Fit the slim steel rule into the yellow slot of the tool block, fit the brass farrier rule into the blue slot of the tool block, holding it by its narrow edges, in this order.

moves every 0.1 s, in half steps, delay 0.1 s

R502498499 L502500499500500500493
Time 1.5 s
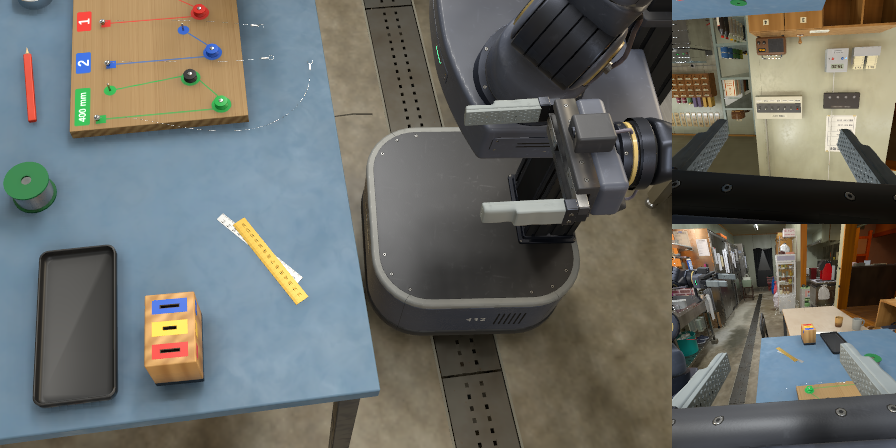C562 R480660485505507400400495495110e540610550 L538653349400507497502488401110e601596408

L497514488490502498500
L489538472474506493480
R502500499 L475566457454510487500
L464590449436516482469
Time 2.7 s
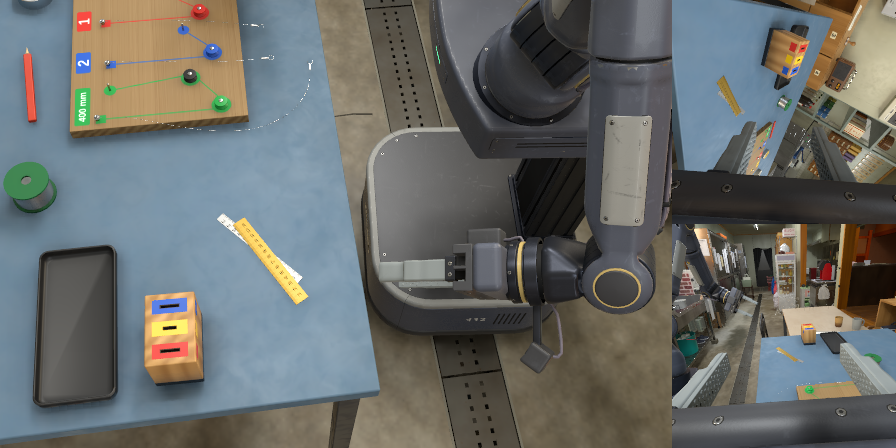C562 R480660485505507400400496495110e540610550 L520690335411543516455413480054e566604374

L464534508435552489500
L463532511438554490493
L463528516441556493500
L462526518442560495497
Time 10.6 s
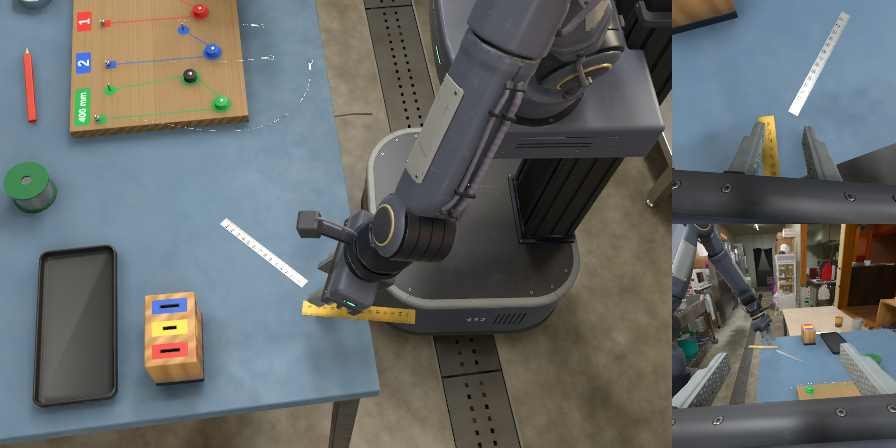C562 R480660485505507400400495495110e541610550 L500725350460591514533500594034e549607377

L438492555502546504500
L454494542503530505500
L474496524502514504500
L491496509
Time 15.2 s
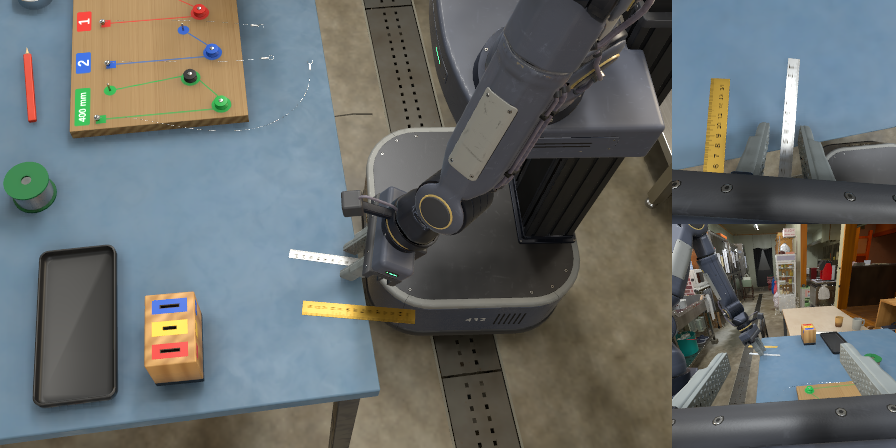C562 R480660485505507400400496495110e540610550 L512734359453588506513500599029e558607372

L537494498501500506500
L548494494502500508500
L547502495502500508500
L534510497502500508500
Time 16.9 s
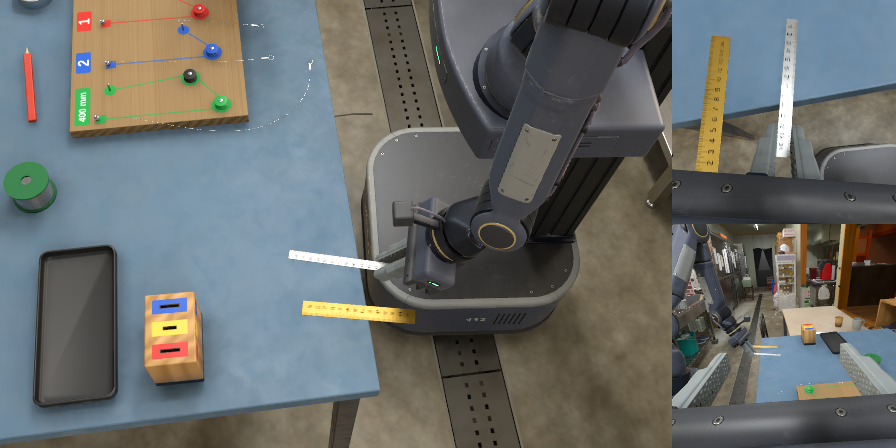C562 R480660485505507400400496495110e540610550 L523737358446584507514500599012e559610366

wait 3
L497470495498504496500
L493442486496508491500
L490428478491512486500e546452567
L489432477489516483500
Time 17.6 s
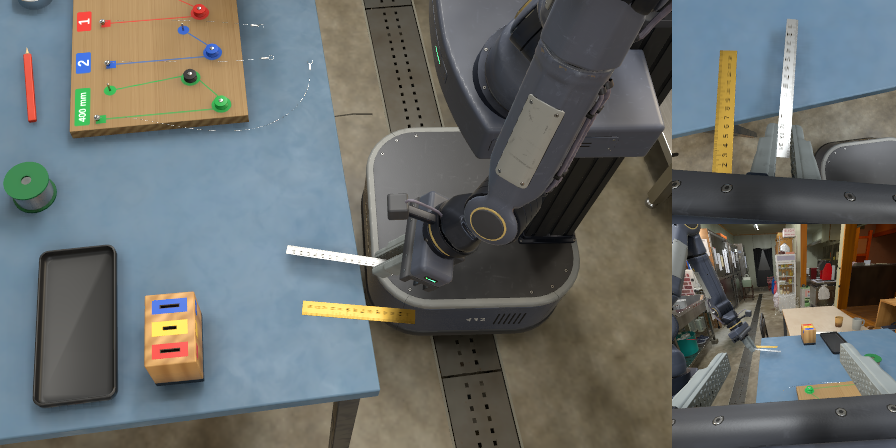C562 R480660485505507400400495495110e540610550 L522729356450586508518501598012e564606372

L488434475489518483500
L485432469486522480500
L478428464482526477500
L474428459480530476500
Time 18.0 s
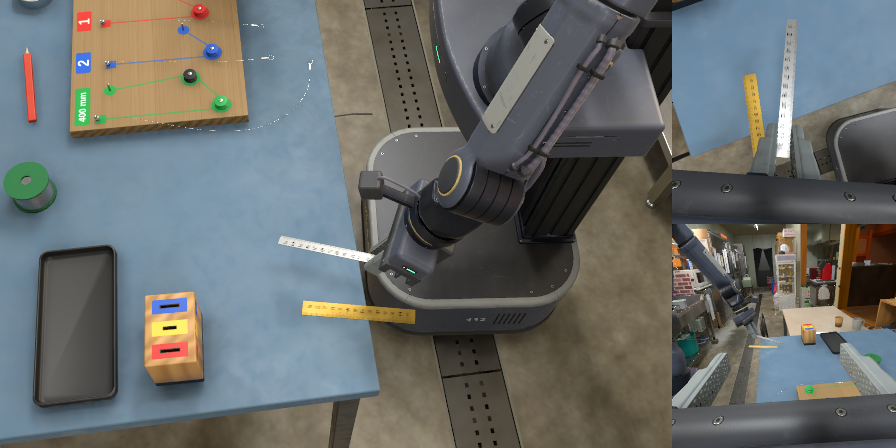C562 R480660485505507400400495495110e540610550 L519715351463593506533507594012e573599382

L463424451476534474500
L449420445470542470500
L435422445465546468500
L428428448462546472500
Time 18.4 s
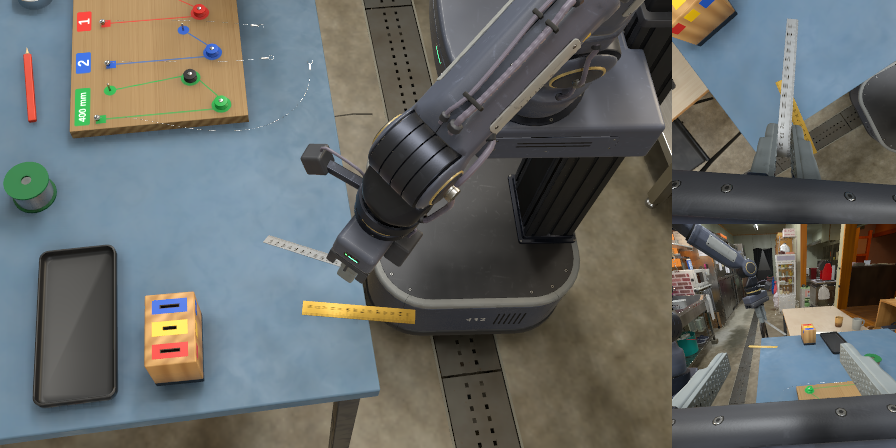C562 R480660485505507400400496495110e540610550 L509699341482598495558515580012e574599383

L424438457460544473500
L423442464457544472500
L422450476457540472500
L423454484456538473500
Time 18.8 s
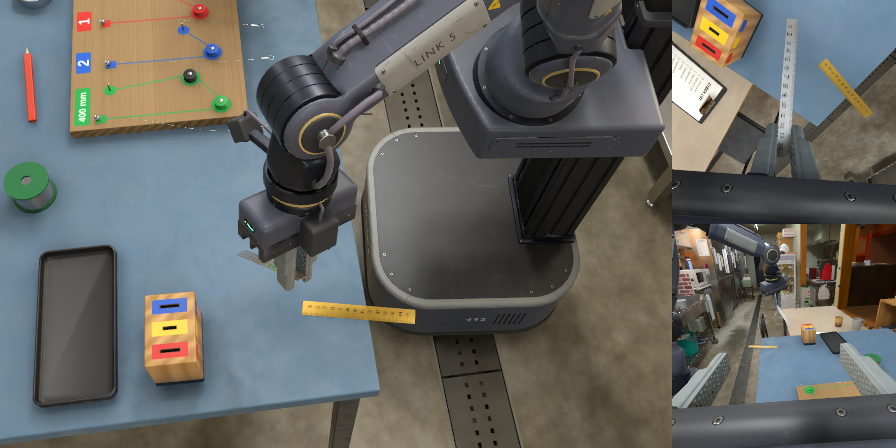C562 R479660485505507400400496495110e540610550 L493686332497595470583519552012e561600384

L422460491456534473500
L424464499454530473500e421518543
L424470504451526473500
L426474507450522471500
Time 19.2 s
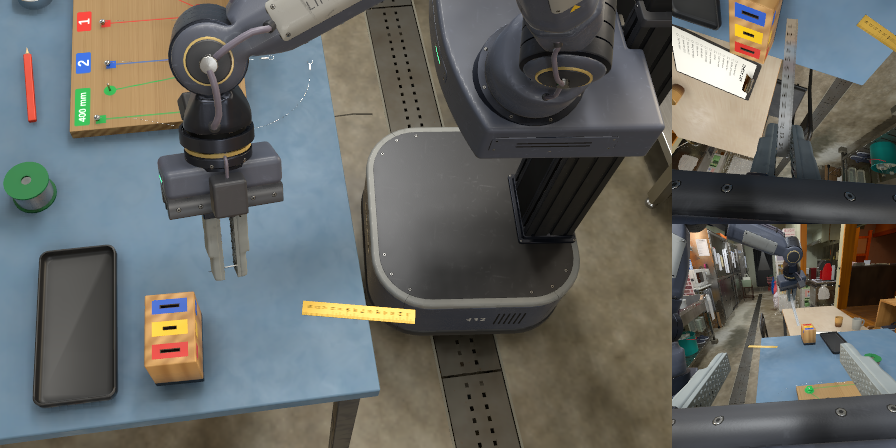C562 R480660485505507400400496495110e541610550 L477678331504581441596514525012e545604390

L427484506453518472500
L430494503458514478500
L443506492471508485500
L456518479485504492500
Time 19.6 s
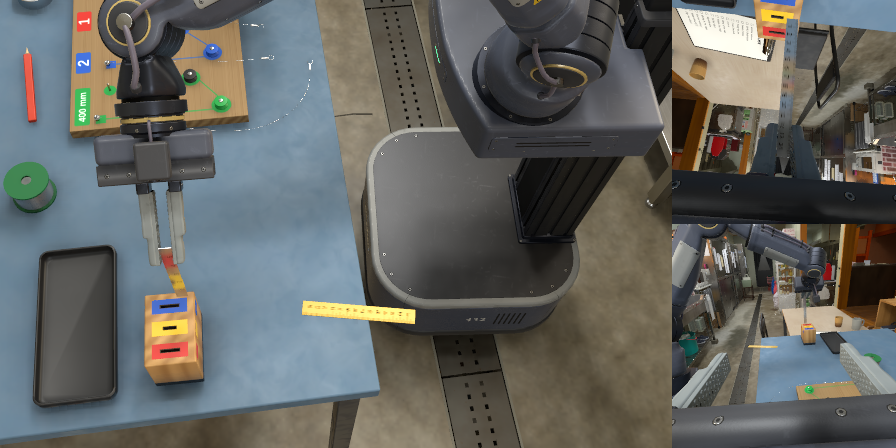C562 R479660485505507400400496495110e541610550 L461676332508557418599501511012e528611401

L474520475
L490512485
hold
hold
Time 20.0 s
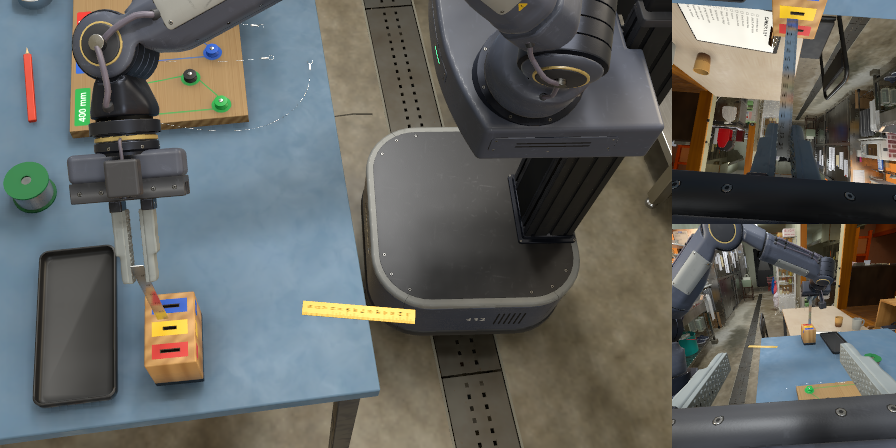C562 R480660485505507400400496495110e541610550 L456679328509554416599499511012e520618401

hold
L504502498
L506504495
L508506494
L508506494
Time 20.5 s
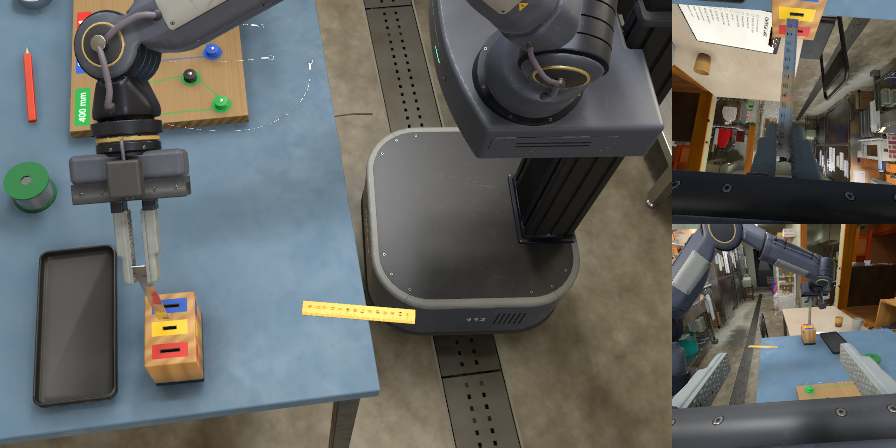C562 R480660485505507400400496495110e541610550 L457680328509554416599500510012e520618401

L509506496
L509506496
L505508497
L502510499
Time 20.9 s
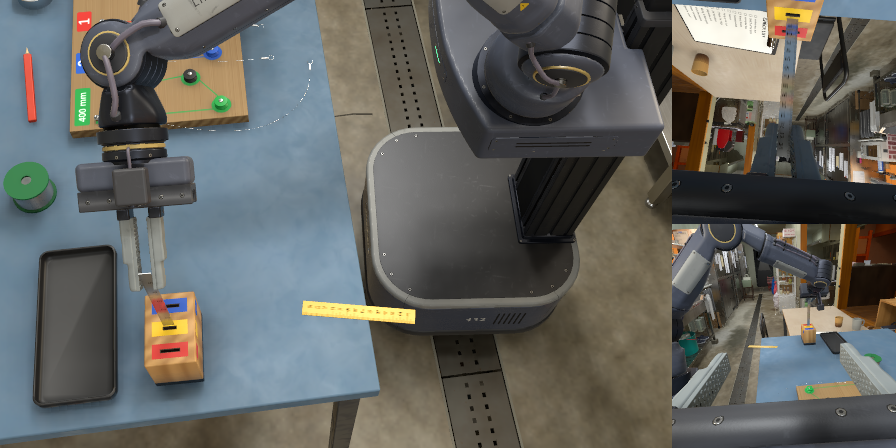C562 R480660485505507400400496495110e541610550 L458681327509554416599500510012e520618401

L502512499
L503512501
L503510501
L503508501
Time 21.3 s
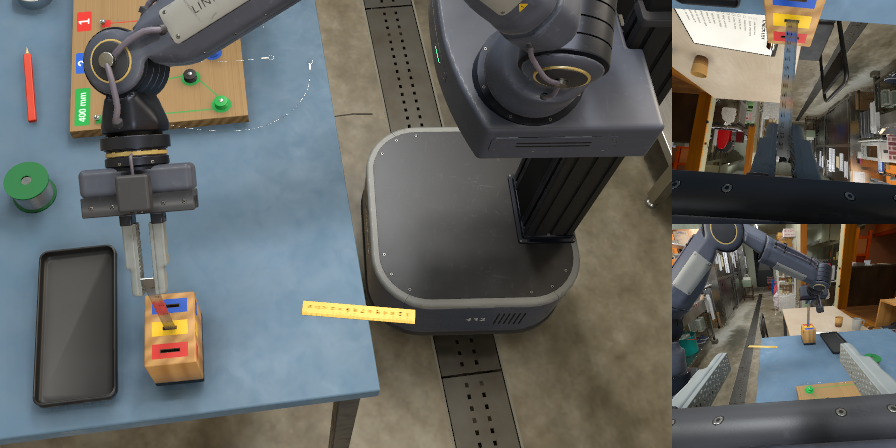C562 R480660485505507400400496495110e541610550 L458684326509554416599500510012e520619401

L502504499
hold
hold
hold
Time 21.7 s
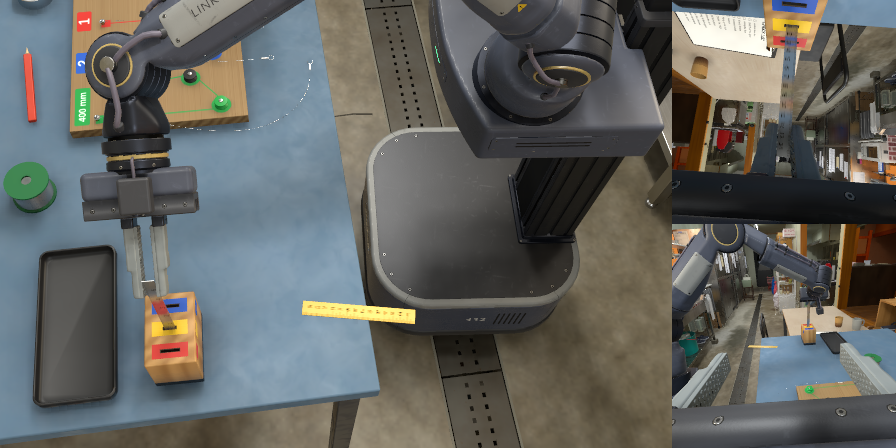C562 R480660485505507400400496495110e541610550 L458685326509554416599500510012e519619401

L503514501
L503532501
L502546499
L502548499
L503544501
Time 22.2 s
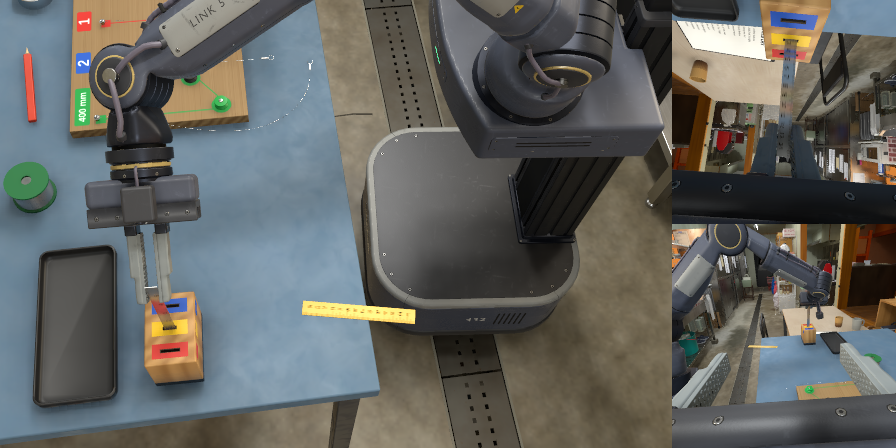C562 R480660485505507400400496495110e541610550 L458691327509554416599500510012e517621401

L503534501
L503524501
L503514501
L502510499
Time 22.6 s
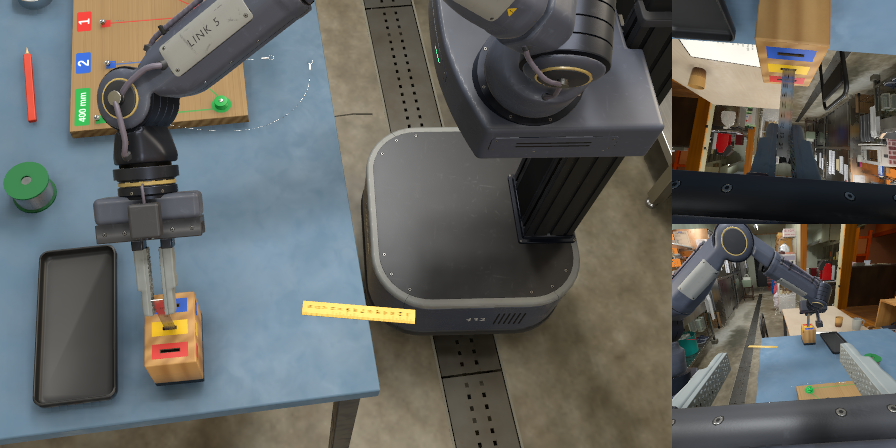C562 R480660485505507400400496495110e541610550 L458698327509554416599500510012e514625401

L502506499
L502504499
L503504501
hold
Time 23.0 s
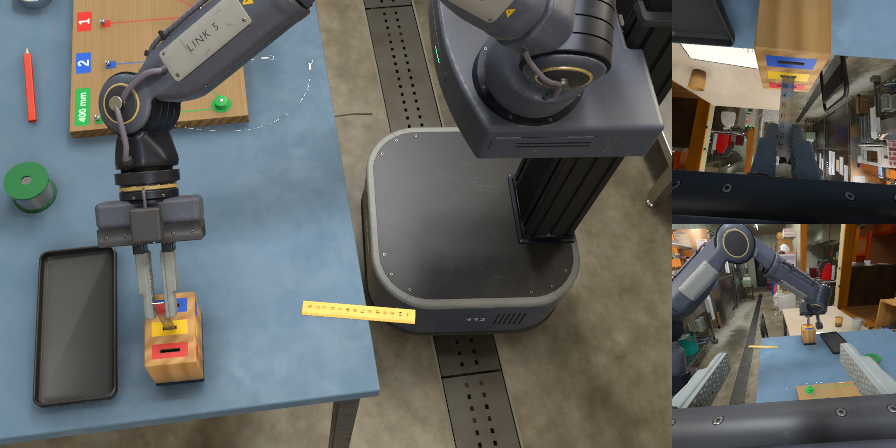C562 R480660485505507400400496495110e541610550 L458700326509554416599500510012e514625401

hold
hold
L502500499500500500500
hold
hold
hold
L502498499
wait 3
L503498501500500500518
hold
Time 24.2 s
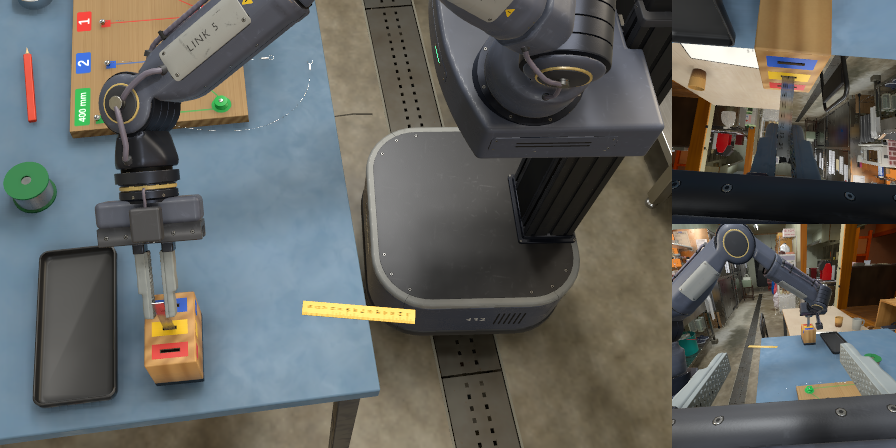C562 R480660485505507400400496495110e541610550 L458700326509554416599500510012e513626401

hold
hold
hold
hold
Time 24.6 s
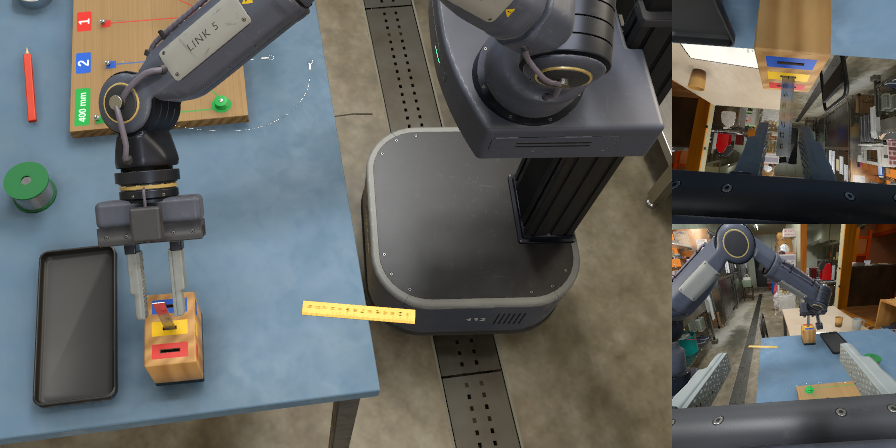C562 R480660485505507400400496495110e541610550 L458700327509554416599500510030e513626402

L502494504
L501472515
L506450530504498503500
L536450543513496509503
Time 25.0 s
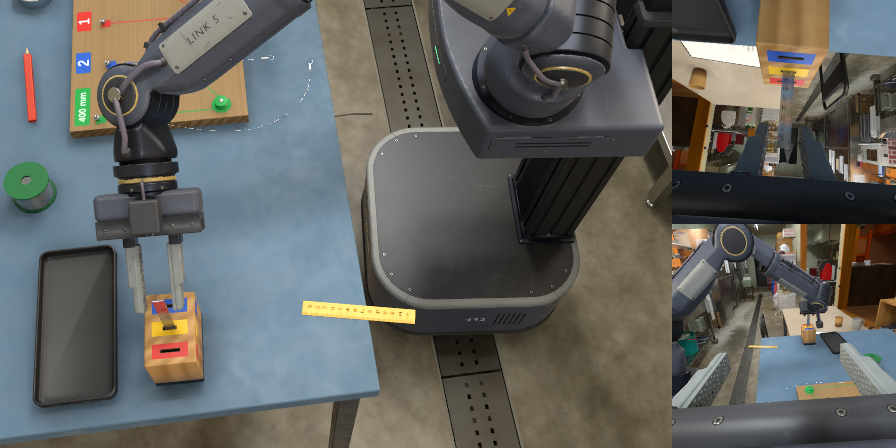C562 R479660485505507400400496495110e541610550 L458697329509554416599500510030e514624402

L567470541525494515500
L583502529538488524500
L583530515547482528500
L580542508551474531500
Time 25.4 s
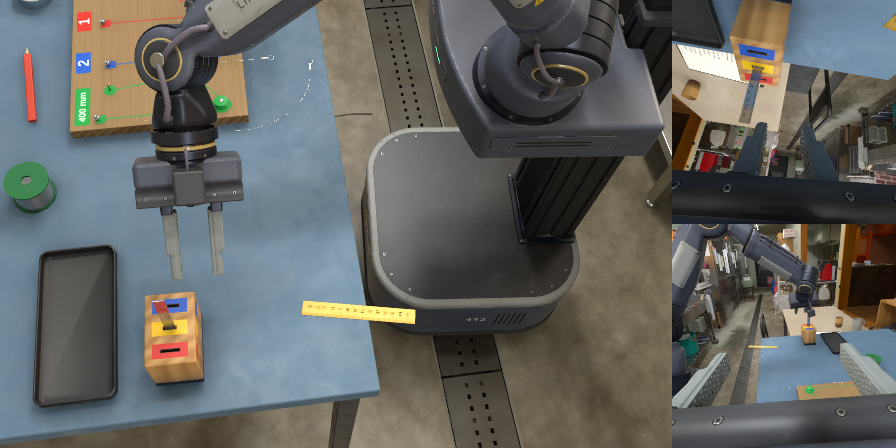C562 R480660485505507400400495495110e541610550 L471693336506571429598510517033e528611400

L574540511551470533500
L570536511551466533500
L570534511550462534503
L568532512547456533500
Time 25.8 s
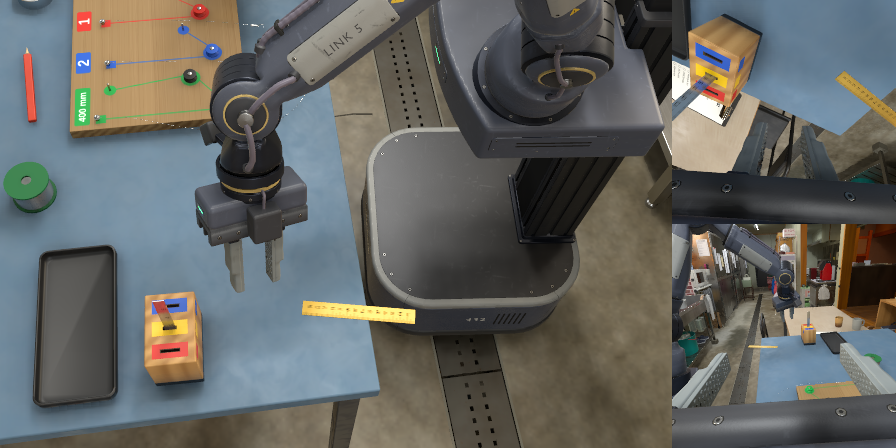C562 R480660485505507400400496495110e540610550 L485701338499592460587520544033e544605388

L568532512544454532500
L569532509544452532500
L571532508543448533504
L575532508541446534500
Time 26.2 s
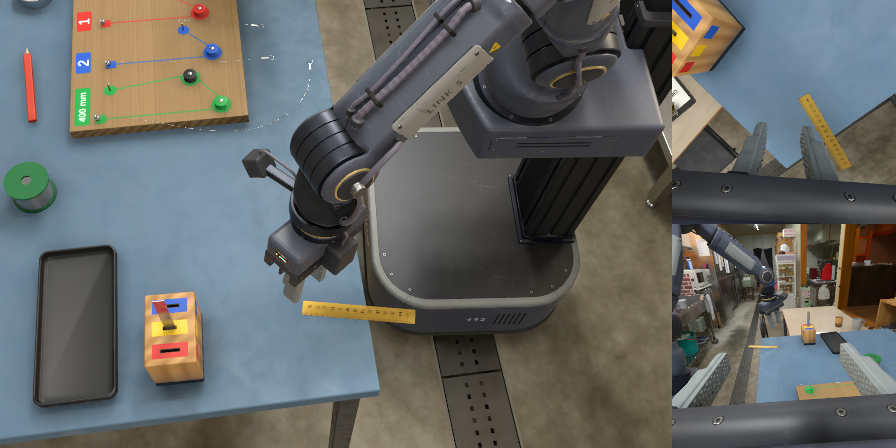C562 R480660485505507400400496495110e540610550 L499709340485598488562519576033e558602381

L580534508537448535500
L582536505533452535500
L586536503528456535500
L585542501523462533500
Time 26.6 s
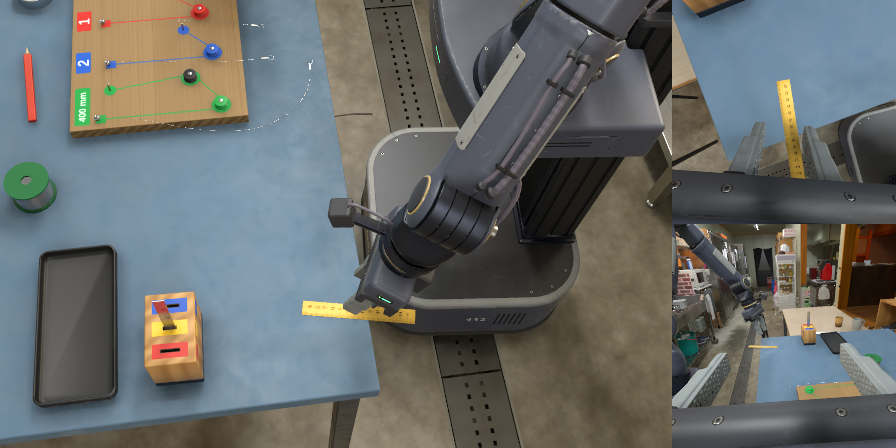C562 R480660485505507400400495495110e540610550 L515716341463593504527507596037e569602378

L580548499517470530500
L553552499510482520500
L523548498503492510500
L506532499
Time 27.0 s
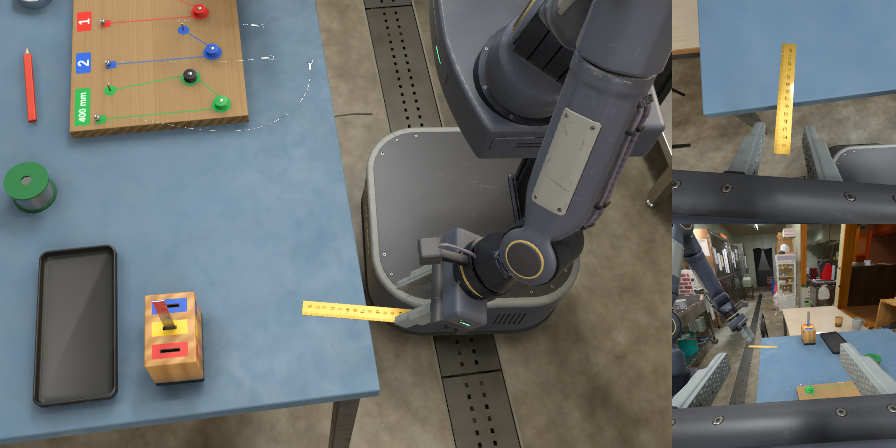C562 R480660485505507400400496495110e540610550 L529726341446584505508500600037e570605371

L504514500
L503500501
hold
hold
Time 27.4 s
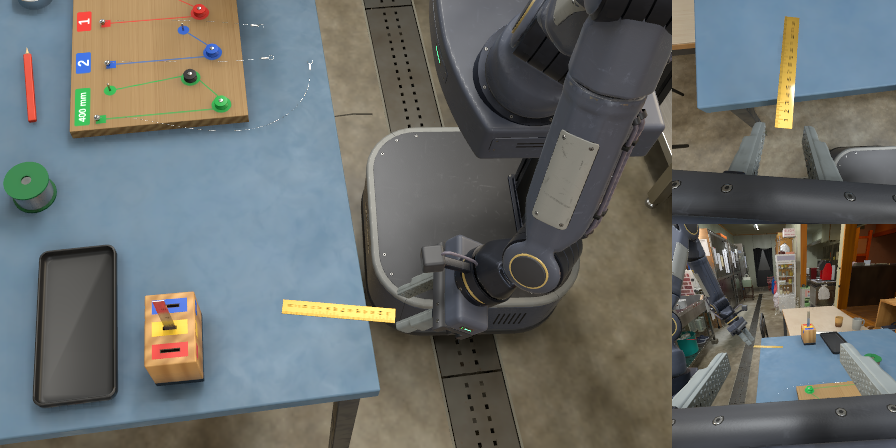C562 R480660485505507400400496495110e540610550 L529729340445584504508500600037e568608367

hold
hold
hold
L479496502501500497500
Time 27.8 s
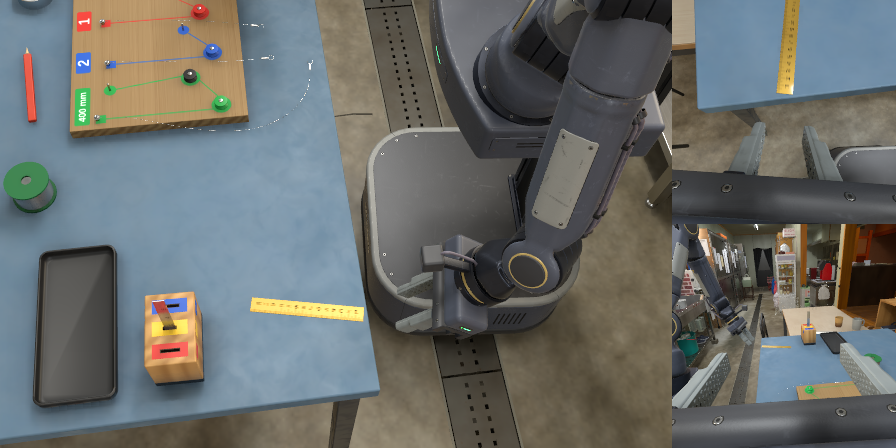C562 R480660485505507400400496495110e540610550 L529729340446584504508500600037e568608367

L453494503499502494500
L434492505499502489500
L427490506498500487500
L423490506498500487500
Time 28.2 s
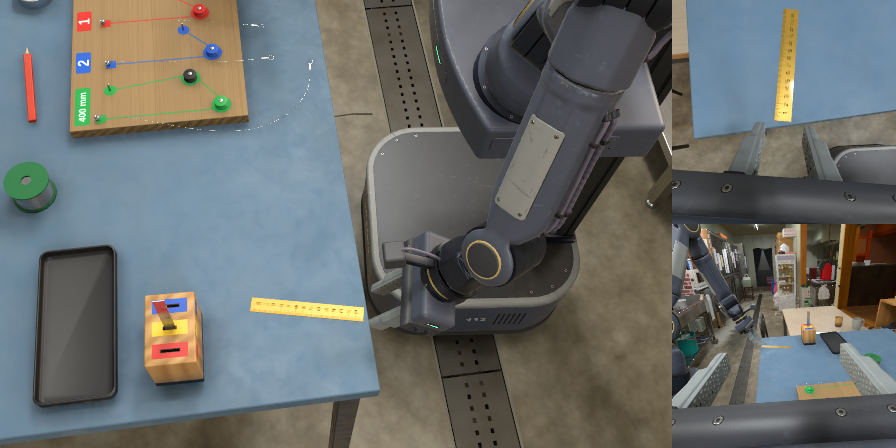C562 R479660485505507400400496495110e540610550 L519728341450587505509500600037e565607368

L423492506499500489500
L433498504499500494500
L444506505
L463516502
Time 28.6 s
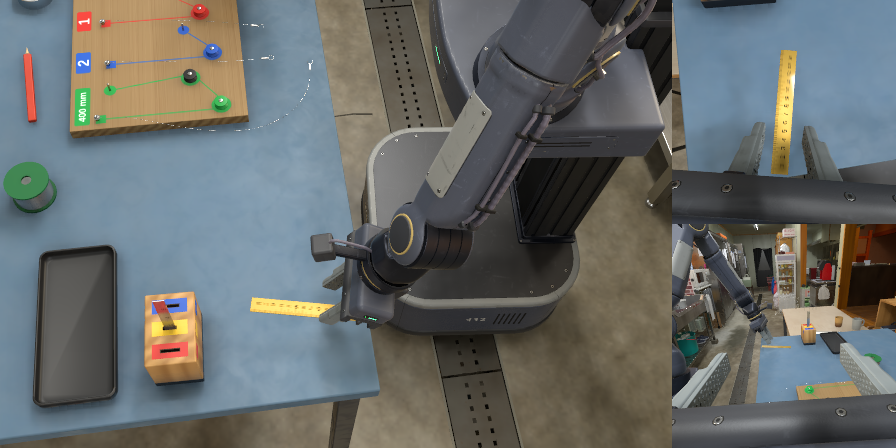C562 R479660485505507400400496495110e540610550 L503728342456590504509500600037e558608370

L478524504e469518491
L487522502e475516490
L492516502
L499508498
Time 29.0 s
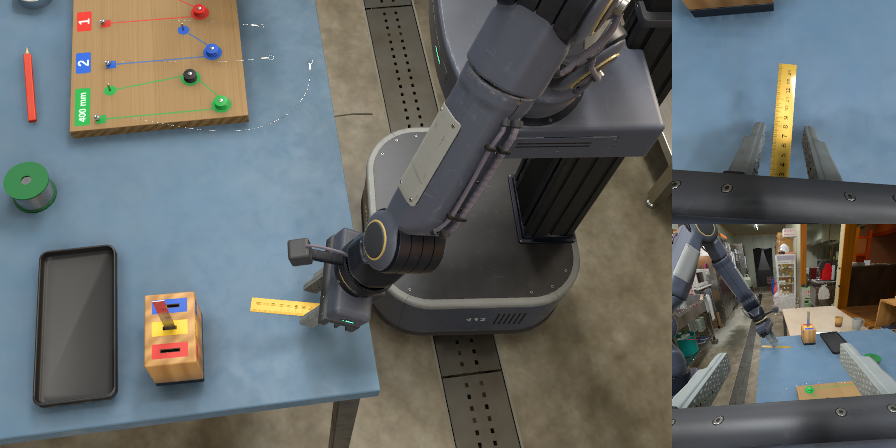C562 R479660485505507400400496495110e541610550 L498732343456590504509500600037e552611369

L503506501
L501504502
L501504502
L503504501
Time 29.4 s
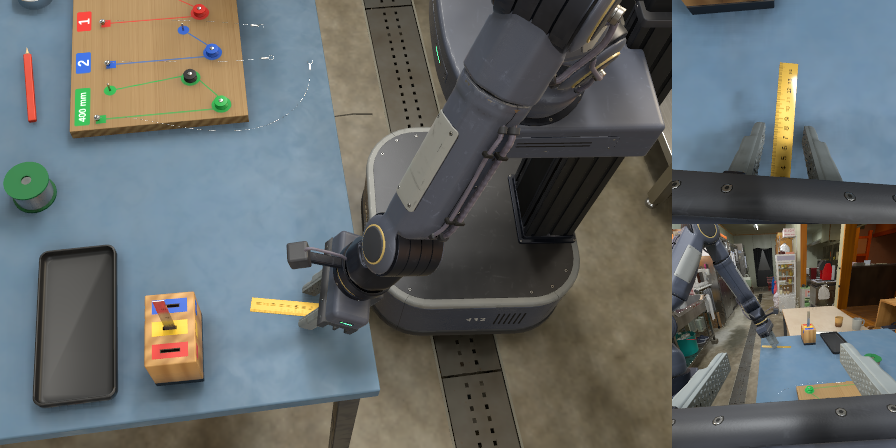C562 R480660485505507400400496495110e540610550 L498734343456590504509500600037e551612367

hold
L503504501
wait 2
L503504501499500498463
hold
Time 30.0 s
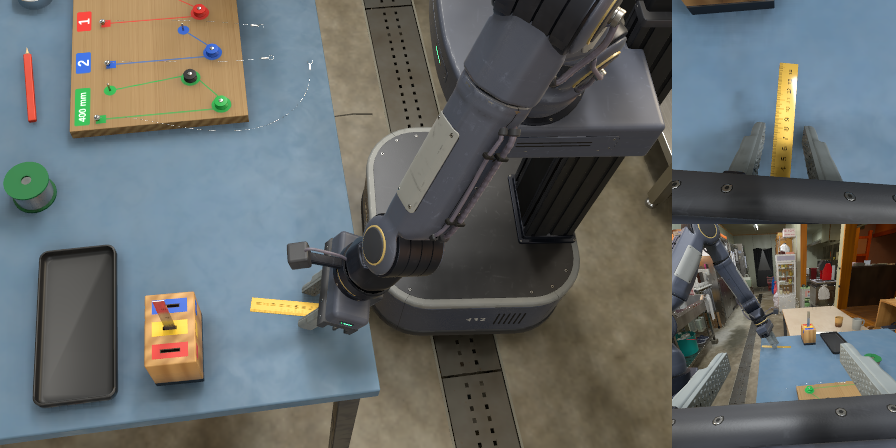C562 R480660485505507400400495495110e540610550 L498734343456590504509500600037e551613367

hold
L504504498500500500500
hold
hold
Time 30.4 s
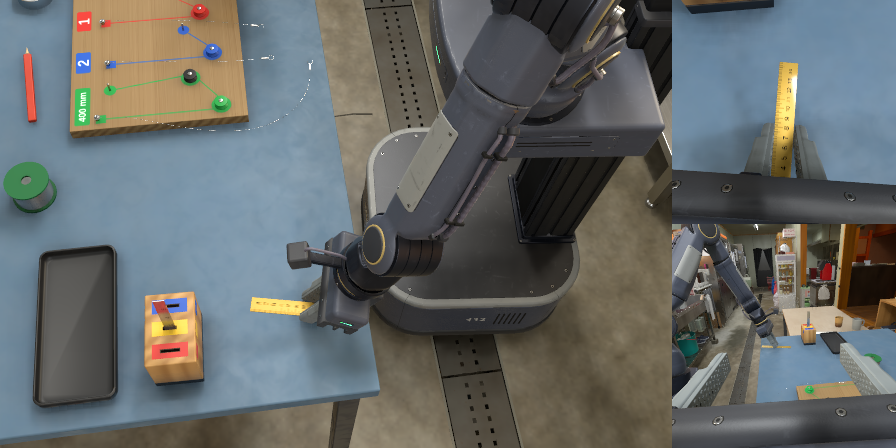C562 R480660485505507400400496495110e540610550 L498734342456590504509500600019e551613367

L507504501
L520504499
L537504498501500502500
L552504497
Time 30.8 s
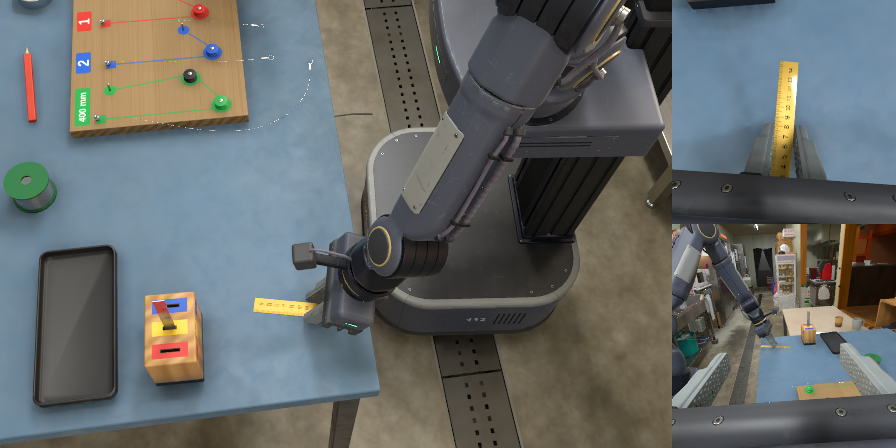C562 R479660485505507400400496495110e540610550 L500734342456590504509500600019e552612367

L556504497500500504500
L552504497
L540504496
L528504498500500500500
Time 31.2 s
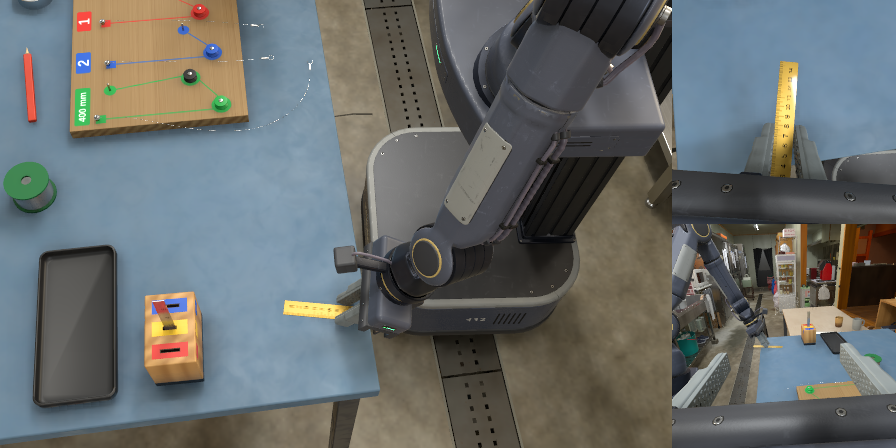C562 R480660485505507400400495495110e540610550 L511734341453588504509500600019e559611365

L518504500500500500518
hold
hold
hold
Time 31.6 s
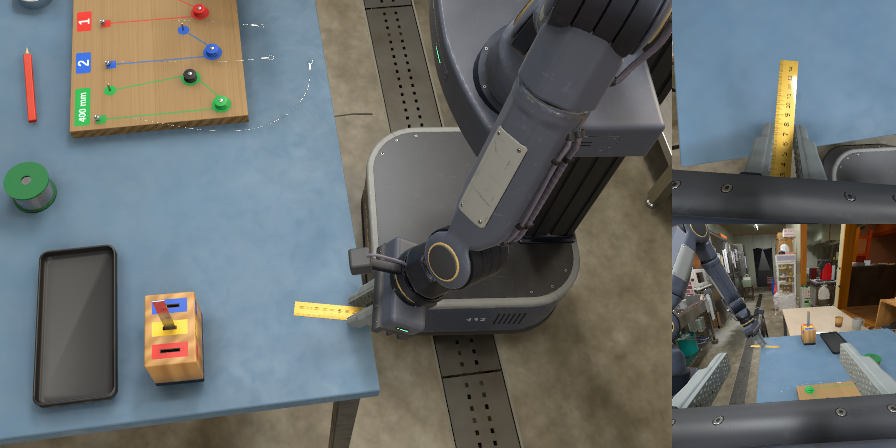C562 R480660485505507400400495495110e540610550 L514734341453588504509500600019e561611365

hold
hold
L509502509501502502500
L521496507502502504500
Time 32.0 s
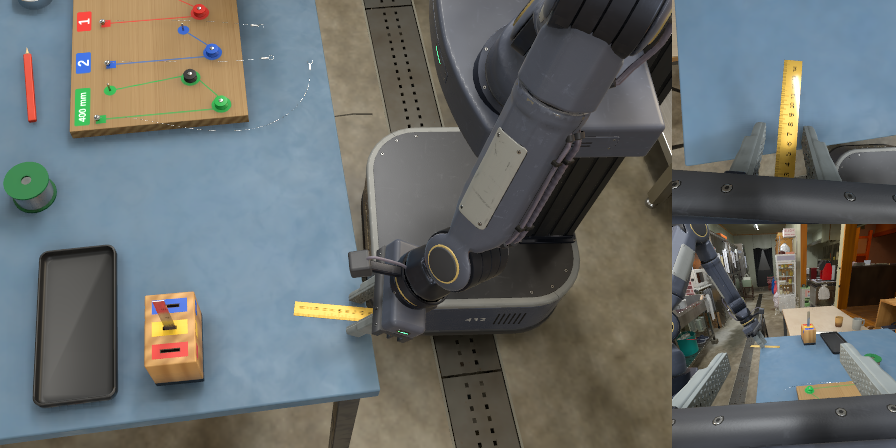C562 R480660485505507400400496495110e540610550 L514734340453588504508500600036e561611365

L538494501501500506500
L552494497500500509500
L549502496500500509500
L537512498502500508500
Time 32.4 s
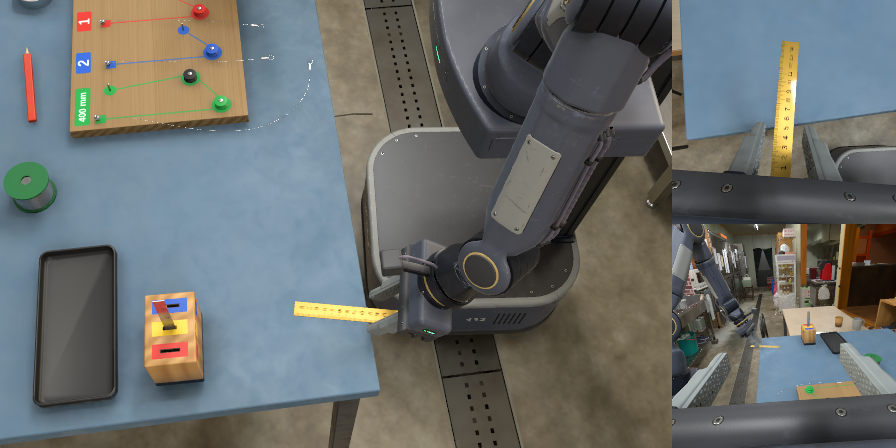C562 R480660485505507400400495495110e540610550 L522733340448586504509500600037e565610364

L521516498501500506500
L509516500
L503510501
L503504501
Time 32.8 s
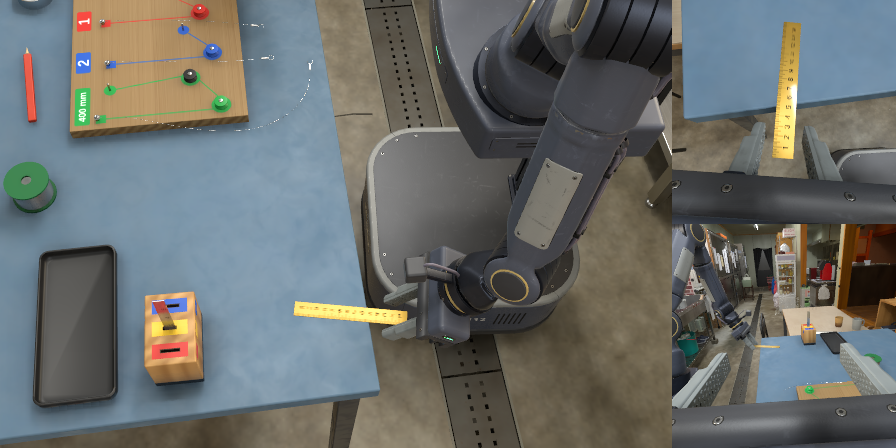C562 R480660485505507400400496495110e540610550 L525736340445584505509500600037e566613361

hold
L503498501500500500463
hold
hold
hold
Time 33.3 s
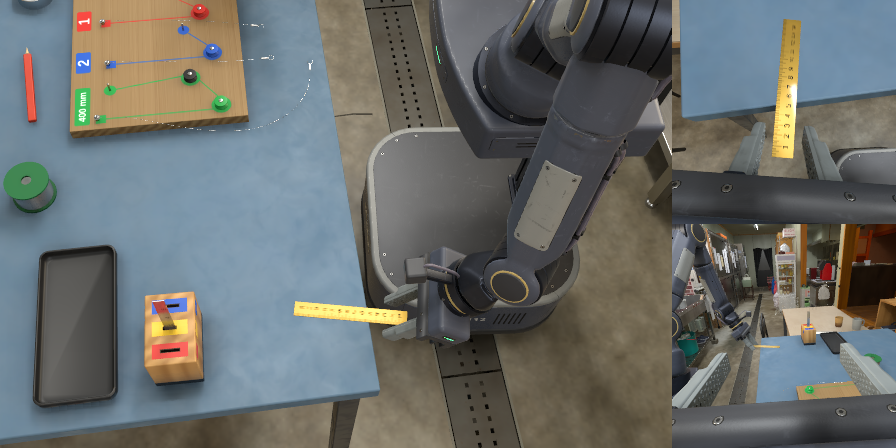C562 R480660485505507400400496495110e540610550 L526737340446584505509500600034e566613360

hold
hold
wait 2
L497470495497504495500
L492442488495510489500
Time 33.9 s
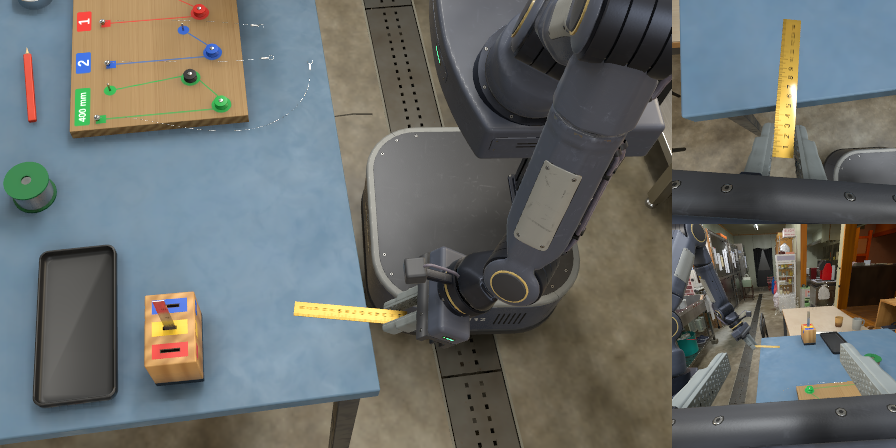C562 R480660485505507400400496495110e540610550 L526737340446584505509500600019e566613360

L486416480489520481500
L484408472485528474500
L478402464478534468500
L472402460474540466500
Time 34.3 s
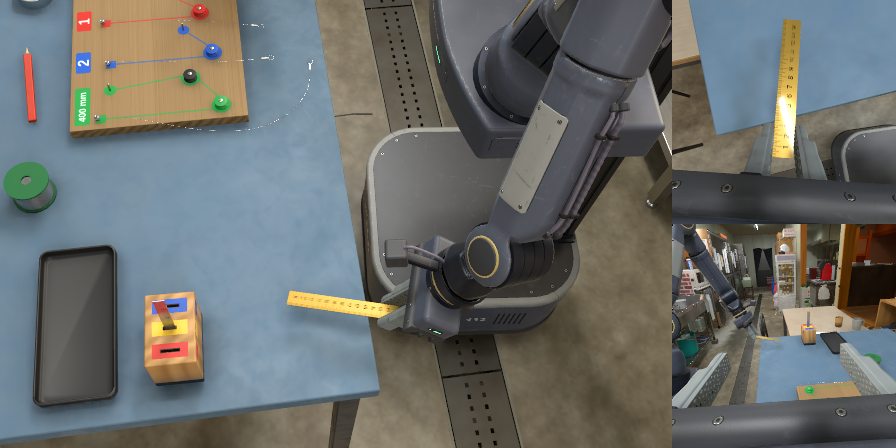C562 R480660485505507400400495495110e540610550 L523722336457590505522505597019e569604372

L460404459470544466500
L450408460466548467500
L440416467465548468500
L434426474464546471500
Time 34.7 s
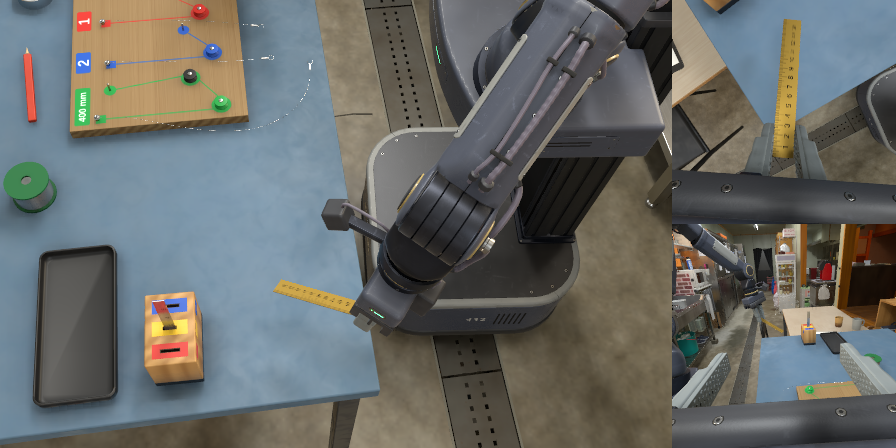C562 R480660485505507400400496495110e540610550 L514702328479598495553515584019e570601379

L427432482462546472500
L424440490462542472500
L420446499459540471500
L417452507457538472500
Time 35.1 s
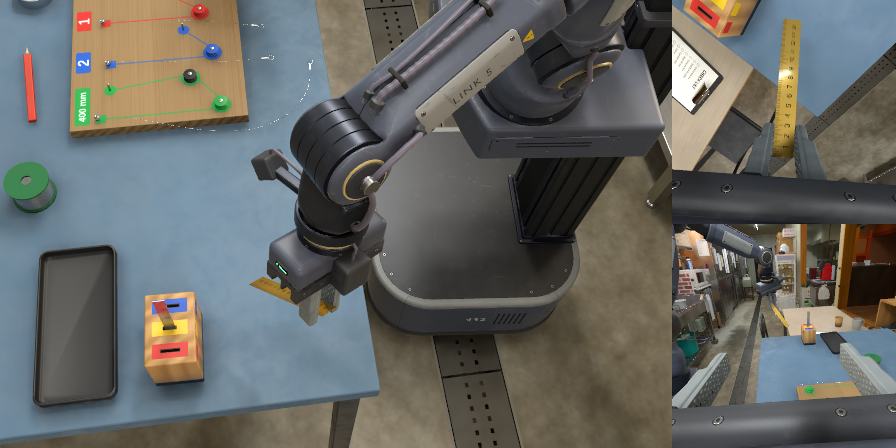C562 R480660485505507400400496495110e540610550 L500688324495596473580520557019e563602379

L418458515456536473500
L418462524456532473500
L419468530453528472500
L417476536452522470500
